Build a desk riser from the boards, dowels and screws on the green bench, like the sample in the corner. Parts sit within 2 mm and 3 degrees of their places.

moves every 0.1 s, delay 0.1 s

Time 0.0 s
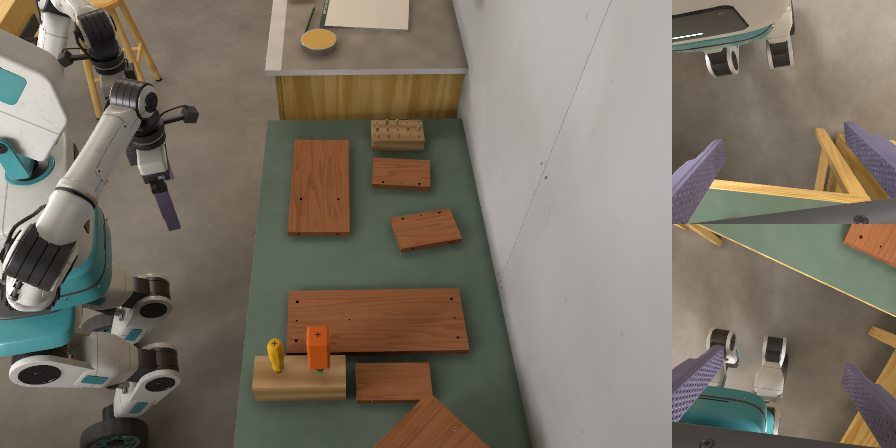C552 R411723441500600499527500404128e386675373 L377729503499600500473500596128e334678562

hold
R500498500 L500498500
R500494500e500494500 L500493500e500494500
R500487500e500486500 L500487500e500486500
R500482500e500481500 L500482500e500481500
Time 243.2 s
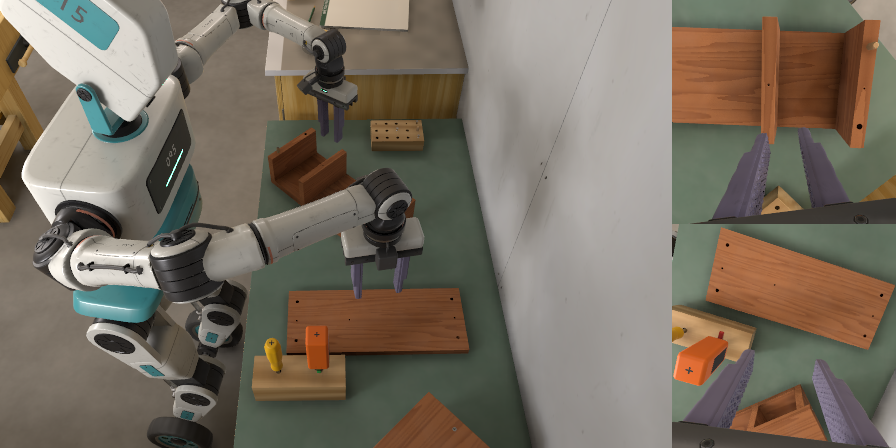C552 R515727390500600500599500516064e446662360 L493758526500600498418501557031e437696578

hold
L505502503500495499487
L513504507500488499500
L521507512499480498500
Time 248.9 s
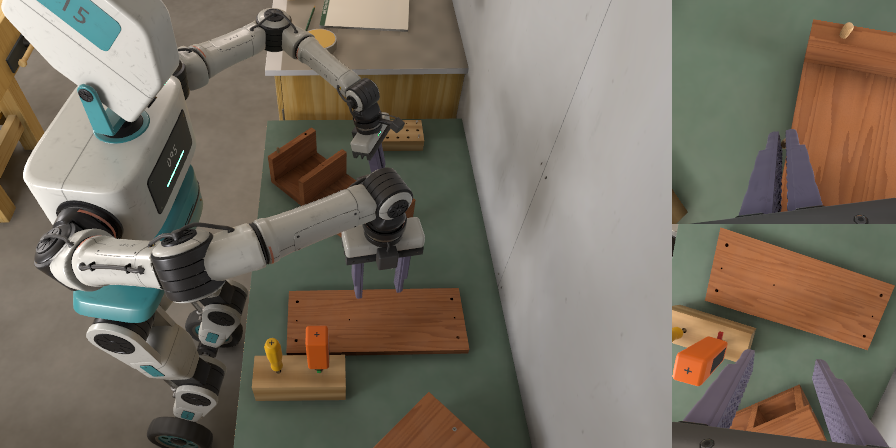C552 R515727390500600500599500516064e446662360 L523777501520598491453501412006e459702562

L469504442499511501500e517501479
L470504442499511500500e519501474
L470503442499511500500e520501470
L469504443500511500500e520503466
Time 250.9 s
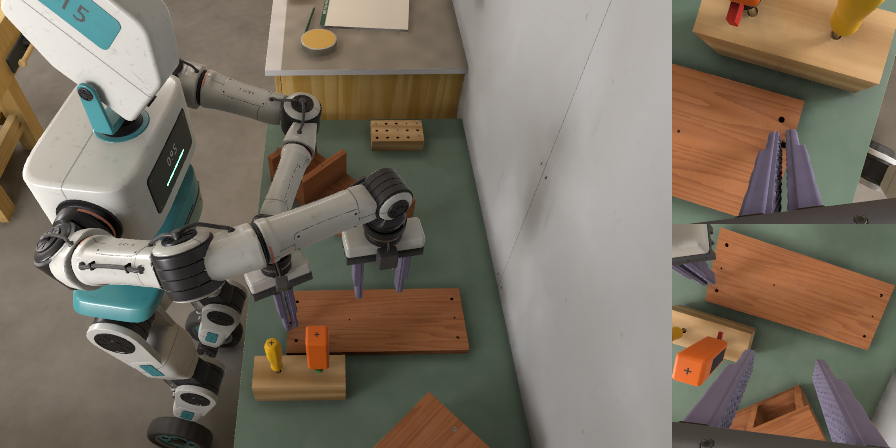C552 R515727390500600500599500516064e446662360 L470783402511597478409500458006e477710491

L509501484
L508502485
L505503490
L502504495
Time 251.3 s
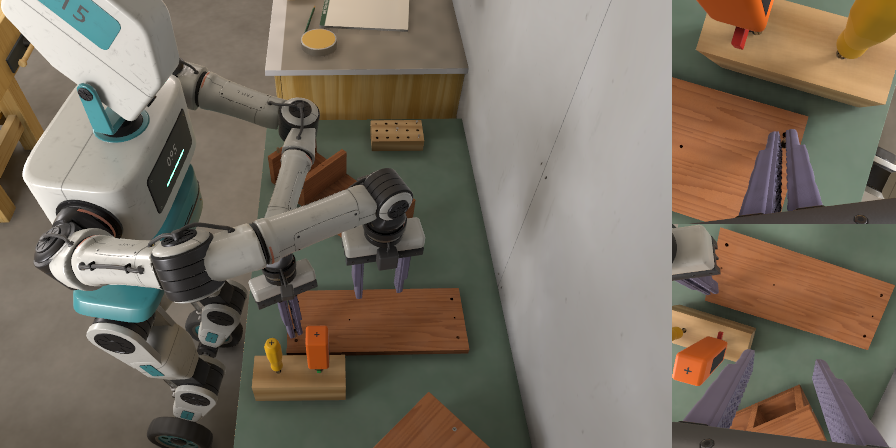C552 R515727390500600500599500516064e446662359 L473784397510597478409500458006e476710486

L501505499
L500506500
L500507500
L500505500
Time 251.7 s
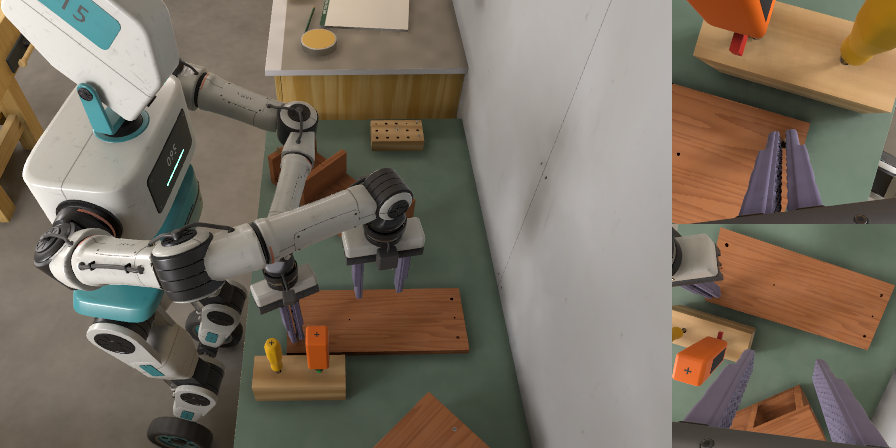C552 R515727390500600500599500516064e446662360 L473786396511597478409500458006e475711485

hold
hold
L501508500
L501514500
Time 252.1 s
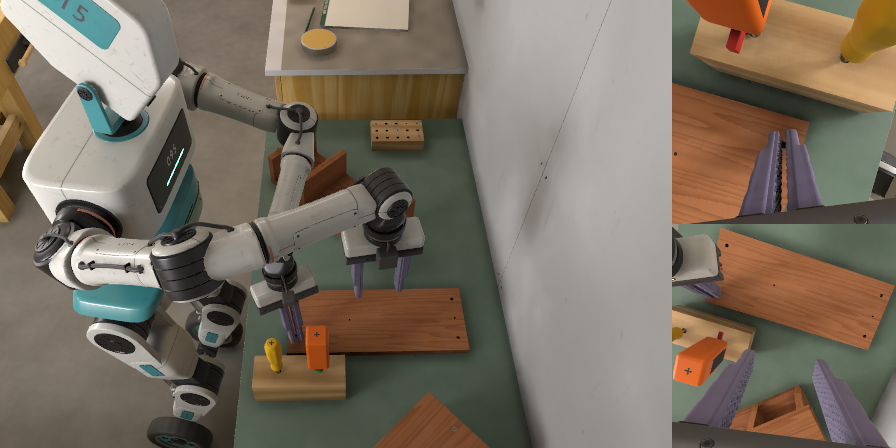C552 R515727390500600500599500516064e446662360 L473787396511597478409500458006e475712485

L501514500
L501514500
hold
hold
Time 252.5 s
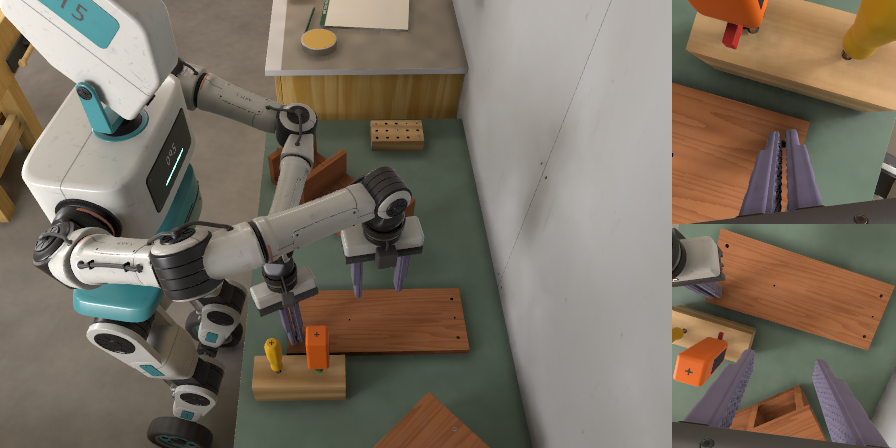C552 R515727390500600500599500516064e446662360 L473789396511597477409500458006e475713485

L501508499
L502504499
L501503499
hold
hold
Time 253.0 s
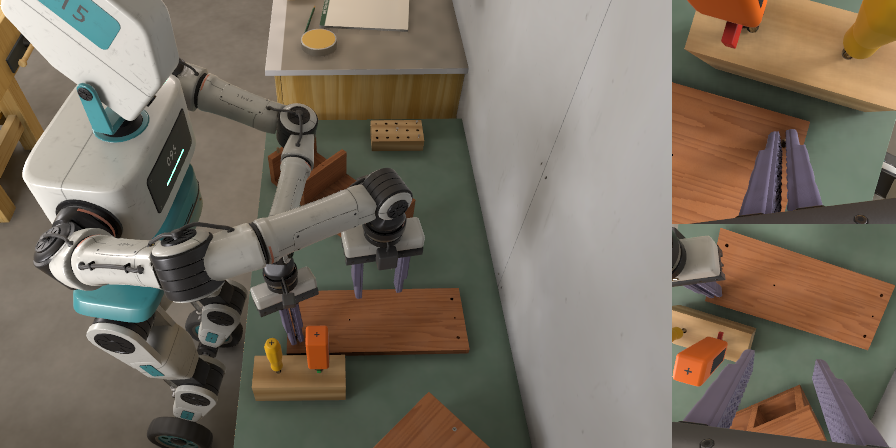C552 R515727390500600500599500516064e446662359 L473789396510597478409500458006e475713485

L500500500
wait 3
L500500500500500500512
hold
hold
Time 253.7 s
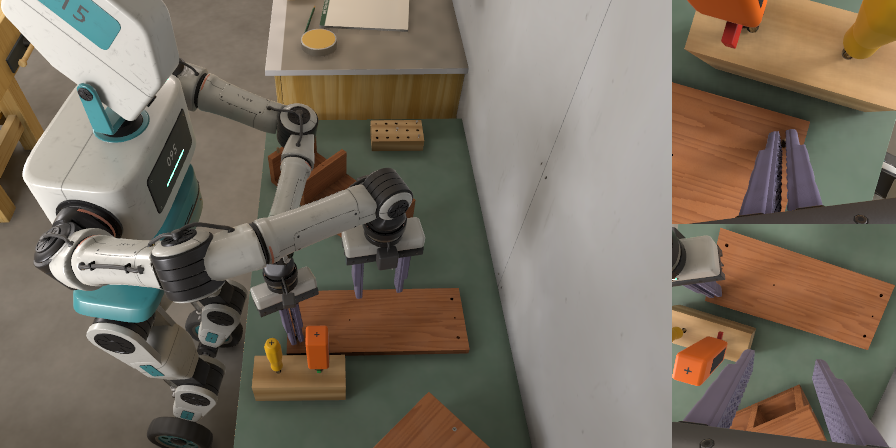C552 R515727390500600500599500516064e446662360 L473789396510597478409500458006e475713485

hold
hold
hold
L500499500
L501496499
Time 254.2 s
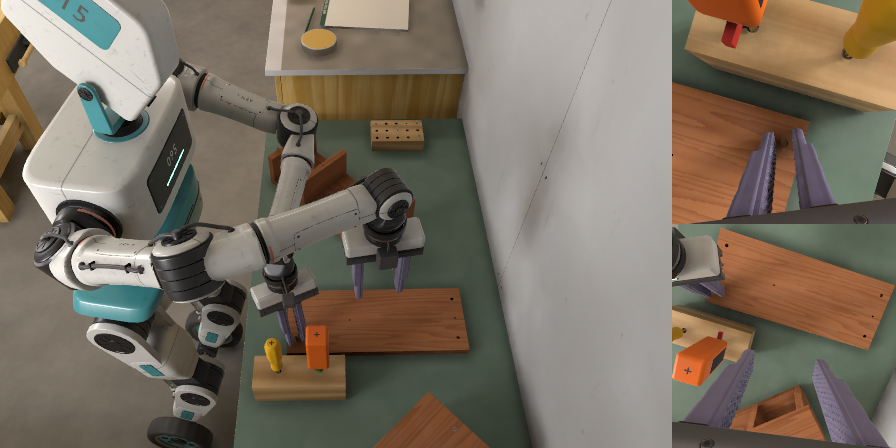C552 R515727390500600500599500516064e446662360 L473789396510597478409500458018e475713485

L501490499
L500484500
L500476500
L500465500
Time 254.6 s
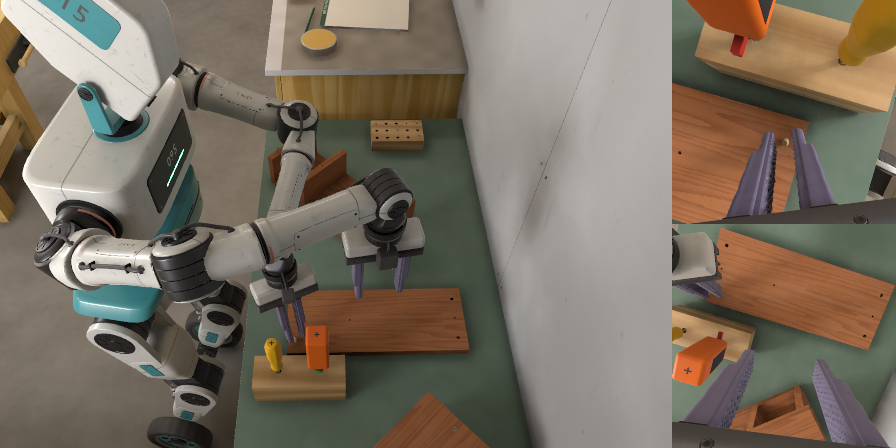C552 R515727390500600500599500516064e446662360 L473783396511597478409500458018e475711485

L500460500
L500465500
L500475500
L500488500
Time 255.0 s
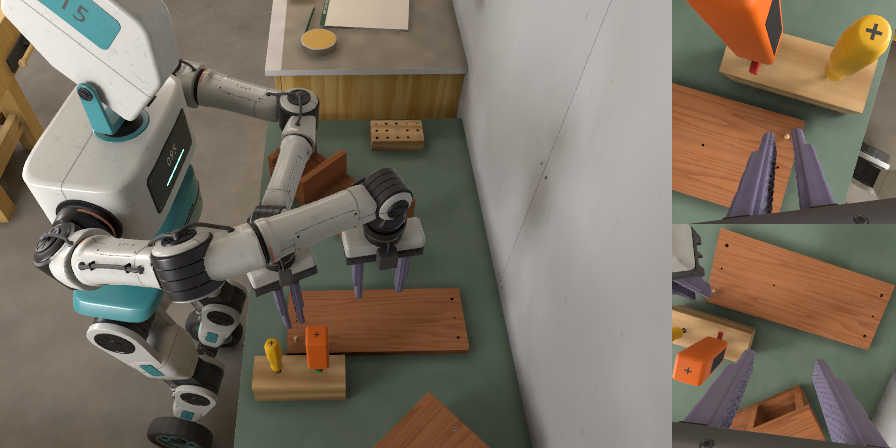C552 R515727390500600500599500516064e446662360 L473767396511597478409500458018e477701486

hold
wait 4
L501500499
hold
hold
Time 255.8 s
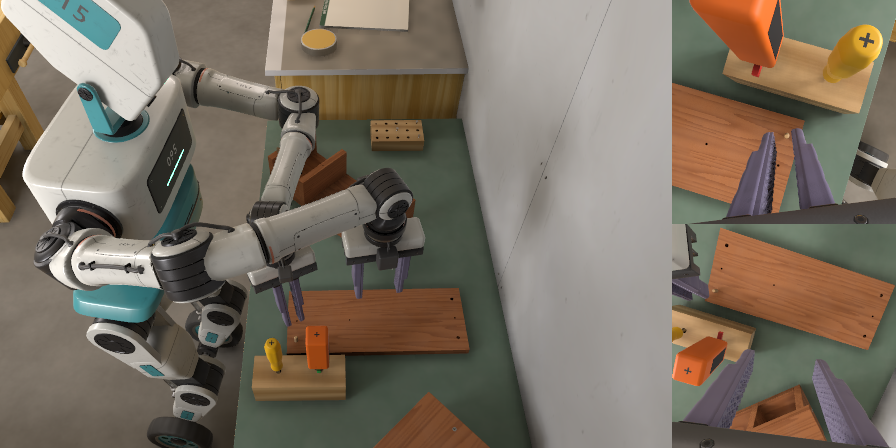C552 R515727390500600500599500516064e446662360 L473766396510597478409500458018e476701485

hold
B497500497
B488500484
L499500500 B475501467
R497498498 L497499499 B465501455
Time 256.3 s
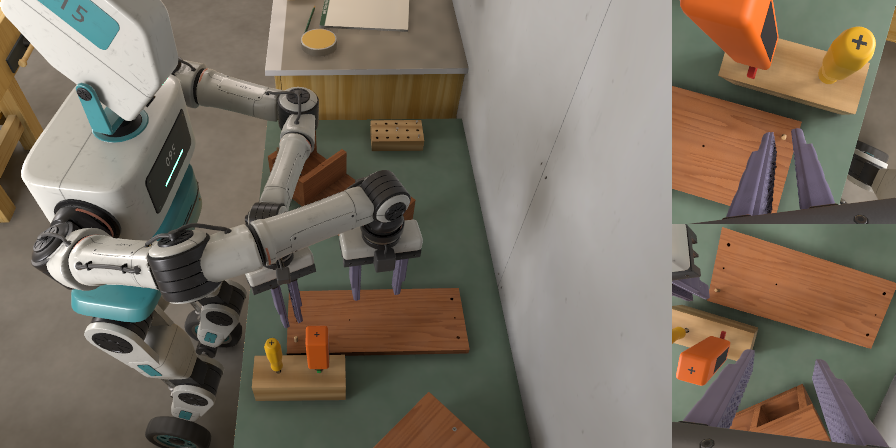C552 R513727388499600500599501515064e443662359 L471766395510597477408500460018e475701484

L497499499 B464501455
B473501466
B488501484
R504502502 L504501501
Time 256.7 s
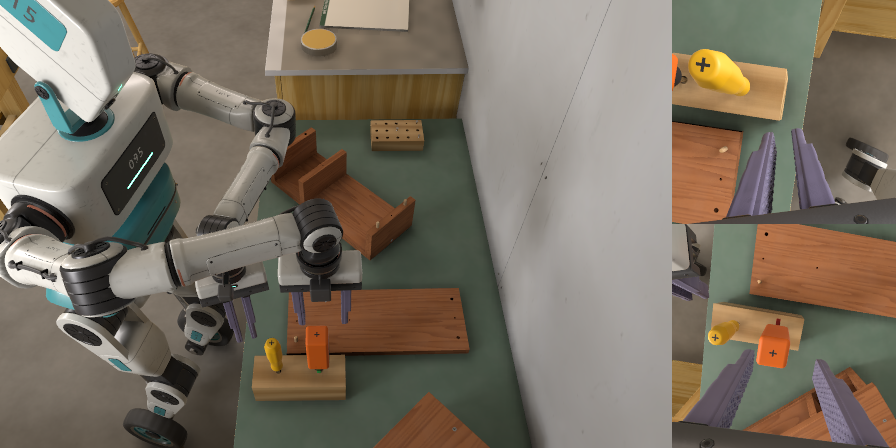C552 R488726374500600500600500502064e416662354 L448766386508597477404501472018e464701474

L503501501
R500501500
hold
hold
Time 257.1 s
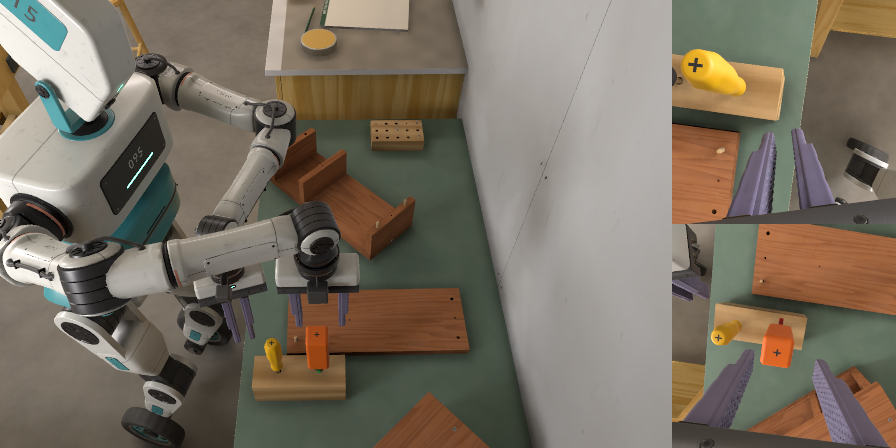C552 R489727374500600500600500502064e416662355 L448766386507597476404500472018e465701475

hold
L508504503499494499506
L517509506498487498500
L527516511497479498500
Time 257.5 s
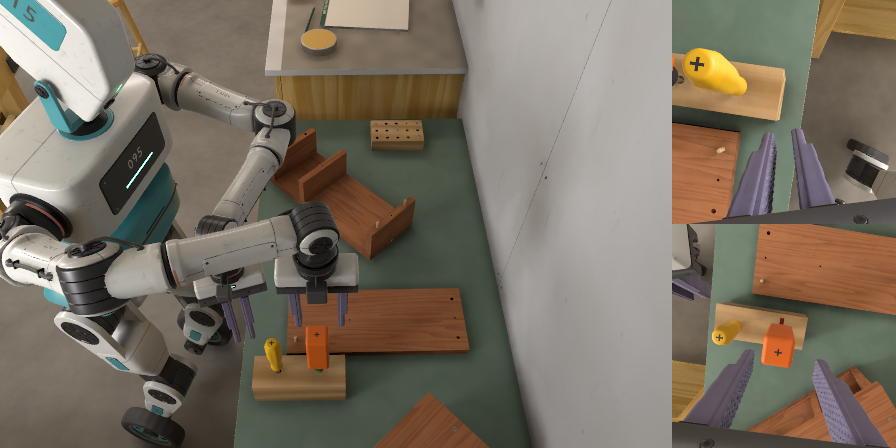C552 R488727374500600500600500501064e416662354 L449767387509597476405501468018e465701475

L536520514496472497500
L540522515495469496500
L539521515494470496500
L531517512495476496500
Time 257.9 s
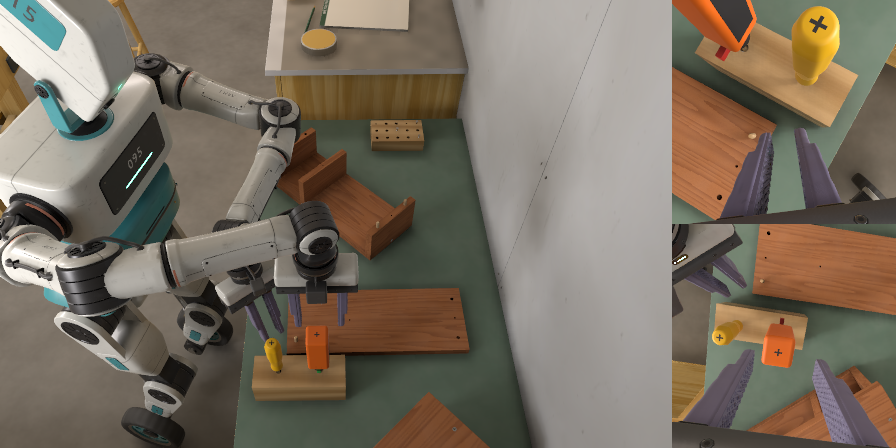C552 R488727374500600500600500501064e416662354 L464775392522595477425502434024e467705481

L521511508496484497500
L510505504498492498500
hold
hold
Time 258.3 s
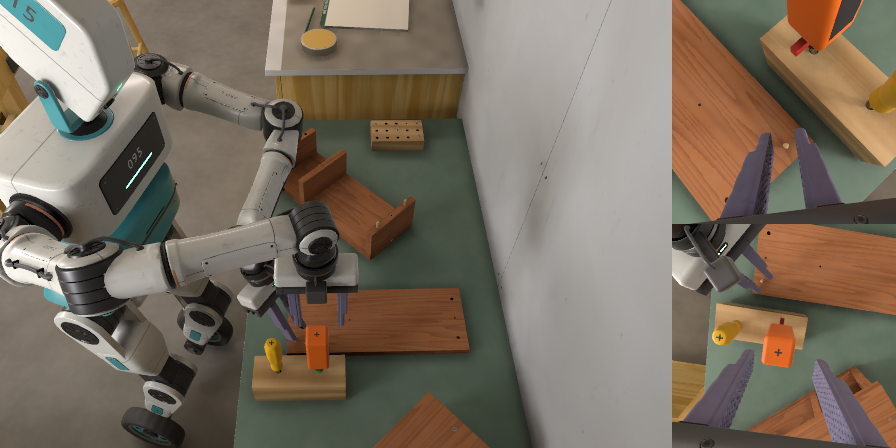C552 R488727374500600500600500501064e416662354 L474780396532592478444500417024e467709484

hold
hold
L500506500
L500512500
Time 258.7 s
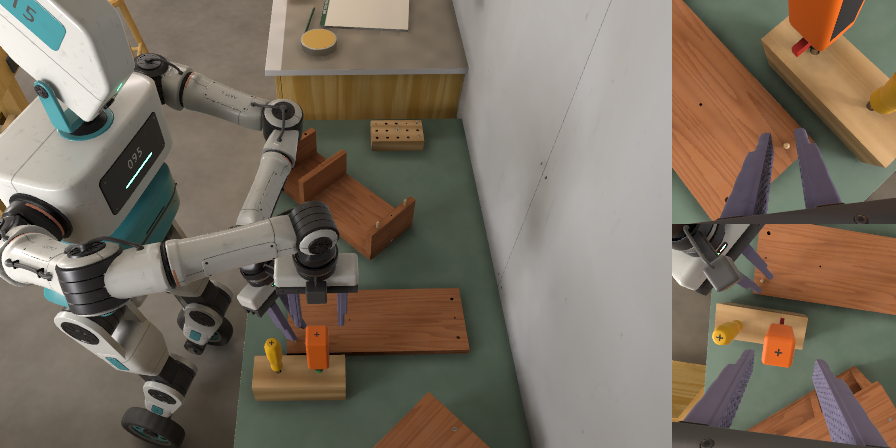C552 R488727374500600500600500501064e416662354 L474780396533592478444500417024e467709484

L500516500
L500517500
L499515500
L499511500
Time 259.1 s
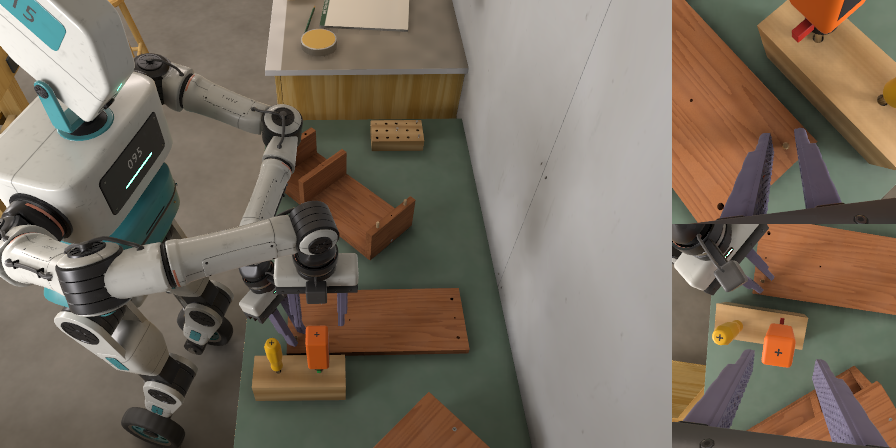C552 R488727374500600500600500501064e416662354 L474787396533592478444500417024e467712484

L500506500
hold
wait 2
L500500500
L500500500501500501476
